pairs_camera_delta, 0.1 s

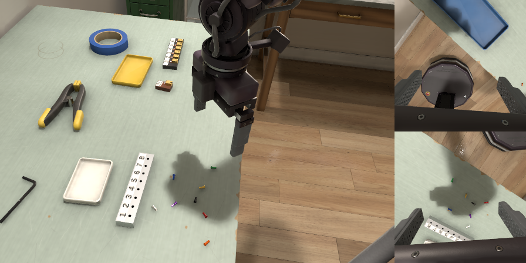R 34 -11 560, -4 70 72, 49 64 -59, 110. L 45 229 221, -5 70 72, -49 -64 59, 110. Camera 545, 5 -70 -72

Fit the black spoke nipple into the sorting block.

R: position x=-1 y=+2 z=+1 rotation rx=+0.0 ry=-0.3 rz=-0.4 grip=-40 | L: position x=+0 y=+1 z=+1
